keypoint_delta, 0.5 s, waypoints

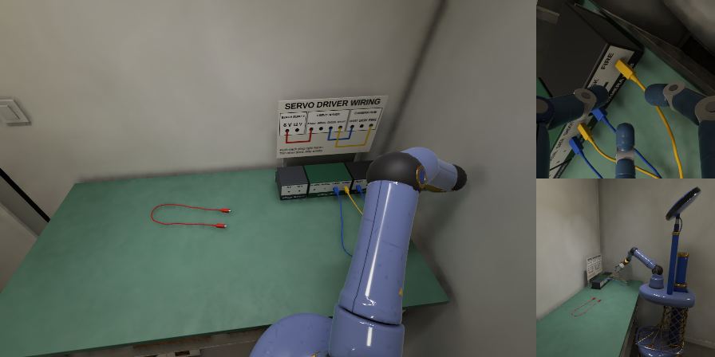R 463 631 645, -10 75 65, 11 66 -74, 37, tips 0 -25 146, 24 14 146, -23 13 146. Base. Camera 751, 0 68 73, 100 0 0

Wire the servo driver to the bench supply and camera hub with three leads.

R503486487498508496500509485t500498501i500500501m500500500 B500500500
